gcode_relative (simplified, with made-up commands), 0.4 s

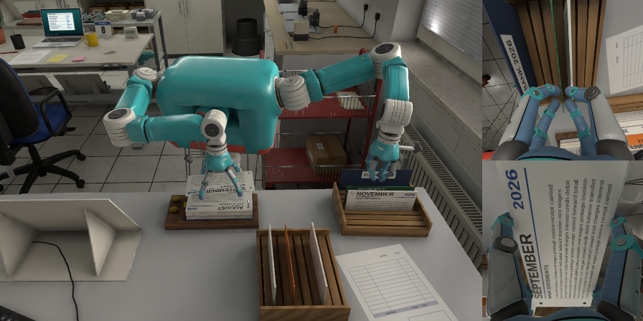R 376 78 870, 4 4 -100, -86 51 -1, 126, tips 0 -82 117, 82 0 117, 0 82 117, -82 0 117. L 294 552 902, 4 -6 -100, 67 74 -1, 16, tips 0 15 123, 14 0 123, 0 -15 123, -14 0 123. Base. Camera 1230 325 1583, -80 -17 -57, -19 98 -2

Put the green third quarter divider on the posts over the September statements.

T1 G91 G1 X-1.8 Y-7.1 Z-25.5 A-2.0 B1.7 C-2.8 S126.1
T1 M100 (index) 0.4 -1.0 0.2
T1 M100 (ring) -0.3 -1.0 -0.3
T2 G91 G1 X-6.6 Y17.3 Z-17.2 A2.5 B1.8 C4.8 S15.5
